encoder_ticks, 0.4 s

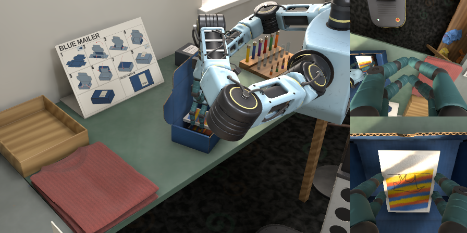R joints 79 12 -105 81 81 -72 -19, 455 -4 864, 0 -1 -100, -2 100 -1, 83, tips 19 -49 131, 19 50 132, -19 50 131, -19 -49 131. L joints 132 78 -110 137 112 -99 -32, 318 258 1131, 0 0 -100, 1 100 0, 0, tips 19 6 130, 19 -7 130, -19 -7 130, -19 6 130. Torso joints 758. Base. Camera -128 1197 1807, 41 -70 -58, -86 -51 0
2943,2189,856,2974,2968,1231,1830,83,19,-49,131,19,50,132,-19,50,131,-19,-49,131,3553,2935,800,3603,3319,923,1688,0,19,6,130,19,-7,130,-19,-7,130,-19,6,130,758,0,0,2048

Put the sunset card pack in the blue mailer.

2906,2172,841,2932,2944,1263,1819,68,19,-34,131,19,27,131,-19,26,131,-19,-26,131,3553,2936,800,3603,3319,923,1688,0,19,3,129,19,-4,129,-19,-3,129,-19,3,129,758,0,0,2048
